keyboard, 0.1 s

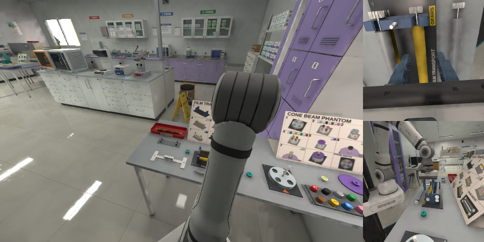R 230 567 456, 1 100 1, -28 1 -96, 44. Base. Camera 638, 0 55 83, 100 0 0

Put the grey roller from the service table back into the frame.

> a4 s17
